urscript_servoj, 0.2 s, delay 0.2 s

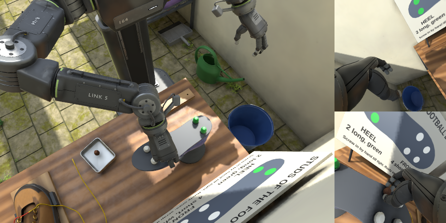R joints 113 38 -122 101 67 -58 80, 590 -164 195, -2 1 -100, 99 -13 -2, 17, tips 13 25 103, 21 57 106, 5 52 103, -9 36 47, -18 35 43. L joints 140 53 -128 133 76 -76 96, 449 206 286, 0 0 -100, -95 -32 0, 53, tips 13 -7 104, 20 -72 106, 5 -72 105, -8 -34 55, -18 -33 50. Torso joints 701. Base. Camera 762 -245 864, -39 20 -90, 52 86 -4
servoj([1.9684, 0.6554, -2.1264, 1.7622, 1.1762, -1.0128, 1.3998]) # right
rq_move(202) # right
set_thumb([0.013, 0.025, 0.103]) # right
set_index([0.021, 0.057, 0.106]) # right
set_middle([0.005, 0.052, 0.103]) # right
set_ring([-0.009, 0.036, 0.047]) # right
set_little([-0.018, 0.035, 0.043]) # right
servoj([2.4365, 0.9181, -2.2260, 2.3193, 1.3214, -1.3247, 1.6791]) # left
rq_move(88) # left
set_thumb([0.013, -0.007, 0.104]) # left
set_index([0.020, -0.072, 0.106]) # left
set_middle([0.005, -0.072, 0.105]) # left
set_ring([-0.008, -0.034, 0.055]) # left
set_little([-0.018, -0.033, 0.050]) # left
set_torso([0.701])
set_base([0.000, 0.000, 0.0000])

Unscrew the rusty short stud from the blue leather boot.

servoj([2.0284, 0.2833, -2.2965, 1.4889, 1.5308, -1.4125, 2.1885]) # right
rq_move(239) # right
set_thumb([0.014, 0.037, 0.100]) # right
set_index([0.019, 0.048, 0.103]) # right
set_middle([0.005, 0.049, 0.103]) # right
set_ring([-0.009, 0.034, 0.053]) # right
set_little([-0.018, 0.033, 0.049]) # right
set_ring([-0.008, -0.035, 0.055]) # left
set_little([-0.018, -0.032, 0.049]) # left
